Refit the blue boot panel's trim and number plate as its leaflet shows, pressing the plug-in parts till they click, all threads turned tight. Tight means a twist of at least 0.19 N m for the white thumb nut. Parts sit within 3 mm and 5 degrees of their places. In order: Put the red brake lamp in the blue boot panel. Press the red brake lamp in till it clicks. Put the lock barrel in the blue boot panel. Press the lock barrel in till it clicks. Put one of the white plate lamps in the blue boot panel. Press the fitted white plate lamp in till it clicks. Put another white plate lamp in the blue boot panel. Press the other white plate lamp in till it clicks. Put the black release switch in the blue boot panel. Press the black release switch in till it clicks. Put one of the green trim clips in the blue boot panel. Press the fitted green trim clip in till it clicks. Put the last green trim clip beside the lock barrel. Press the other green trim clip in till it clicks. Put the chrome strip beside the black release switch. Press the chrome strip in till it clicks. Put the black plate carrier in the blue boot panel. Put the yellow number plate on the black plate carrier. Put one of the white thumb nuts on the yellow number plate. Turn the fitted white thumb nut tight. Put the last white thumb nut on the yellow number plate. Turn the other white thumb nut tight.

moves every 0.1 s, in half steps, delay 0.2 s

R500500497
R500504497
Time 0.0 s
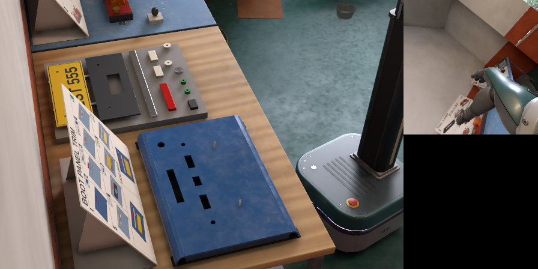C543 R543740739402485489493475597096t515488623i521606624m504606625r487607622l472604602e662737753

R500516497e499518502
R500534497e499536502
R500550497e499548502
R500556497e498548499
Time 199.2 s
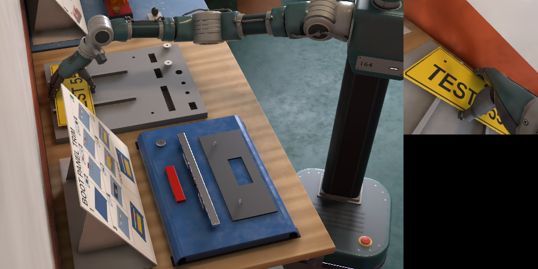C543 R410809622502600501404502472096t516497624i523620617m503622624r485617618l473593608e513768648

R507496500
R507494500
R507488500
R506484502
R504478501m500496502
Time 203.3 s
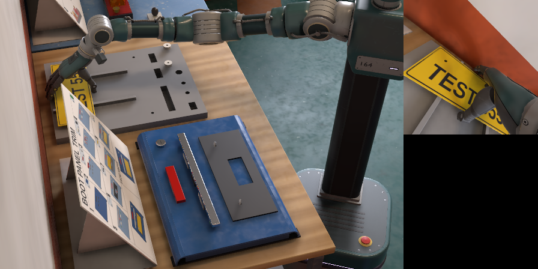C543 R411809622503600501404504472096t516495623i526631609m503634618r483633608l473593608e513768648

Ri500503497m501501499
Ri500502498
hold
hold
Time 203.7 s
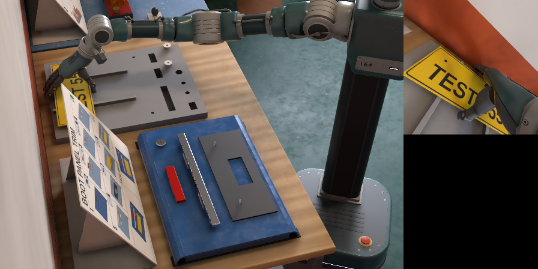C543 R411809622503600501404504472096t516496623i525636605m504638616r484636606l473593608e513768648

R506488502
R506476502
R504462501
R504460501
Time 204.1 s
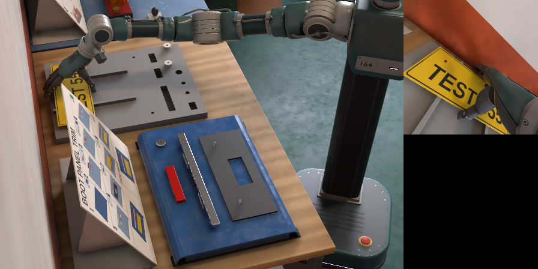C543 R411808622503600501404503472096t516496623i525637604m504638615r484636606l473593608e513768648

R504464501
R506476502
R506486502
hold
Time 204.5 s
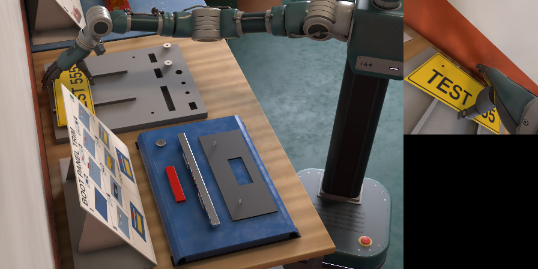C543 R411801622503600501404503472096t517496623i525637604m504638615r484636606l473593608e512765648

hold
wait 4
Rt495493500i496474518m500472509r504474515l500509496
Rt499493500i496469520
Rt500494499i497474515m500477506l499508496
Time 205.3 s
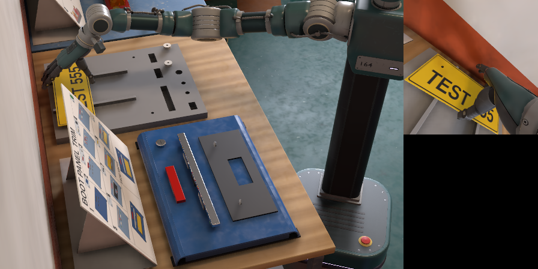C543 R411800622503600501404504472096t515495624i524632609m504631619r485630611l473595607e512765648

Rt502497499m500491502r501491503l499505497
hold
Rt500499500
hold
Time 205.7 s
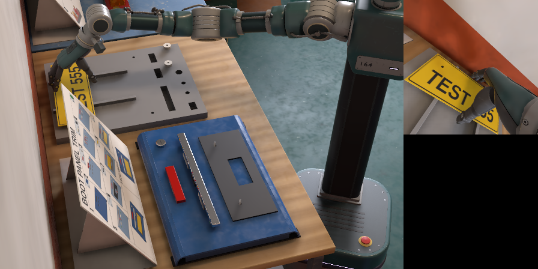C543 R411800622503600501404504472096t515489623i521606624m504608625r488609621l473602603e512765648

hold
hold
Rt500502501i500493502m500497500r500497500l500497502
Rt500507501i500490501m500492500r500492500l500495503
Rt500512501m500488500r500488500
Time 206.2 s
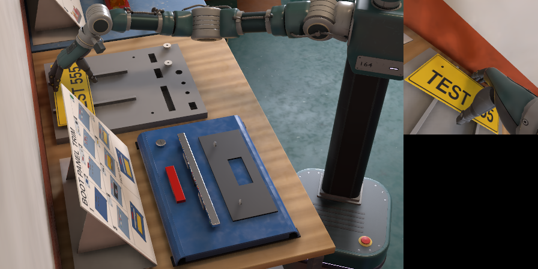C543 R411800622503600501404504472096t515488623i521606624m504607625r488607621l473602603e512765648

Rt500512501i500495500m500489500r500489500l500496502
Ri500495500m500495500r500495500l500496502
Rt500498500i500496501m499500500r500497500
Rt500509501i499489501m500496500
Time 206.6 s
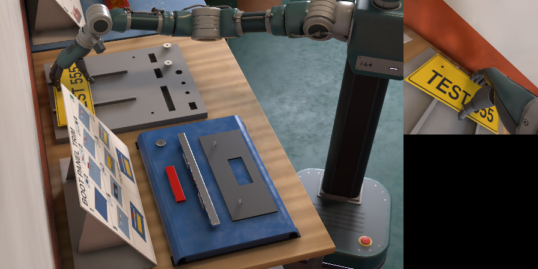C543 R411800622503600501404504472082t515499626i521596625m504595625r488595622l473596606e512765648

Rt500499499i500499500m500498500
Rt500497498
Rt500494498
Rt500498500i500501500
